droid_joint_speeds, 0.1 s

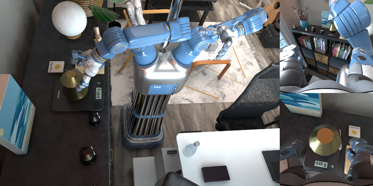R joints -52 60 -127 97 31 57 107, 381 -462 1621, 9 -67 -74, -99 -13 0, 102, tips 0 -63 115, 15 61 117, -15 61 117. L joints -72 -55 -33 134 -2 40 57, 259 106 1675, 35 -91 -20, -93 -37 7, 115, tips 0 72 116, 15 -71 117, -15 -71 117. Torso joints 536. Camera 872 -333 2295, -50 13 -85, 9 99 10

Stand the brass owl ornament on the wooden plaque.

[-0.07, 0.04, -0.06, 0.00, -0.02, 0.07, 0.02, 0.11, 0.000, 0.000, 0.000, 0.000, 0.000, 0.000, 0.000, 0.000, 0.000, 0.01, -0.01, 0.01, 0.00, 0.00, 0.00, 0.00, 0.00, 0.000, 0.000, 0.000, 0.000, 0.000, 0.000, 0.000, 0.000, 0.000, 0.000]
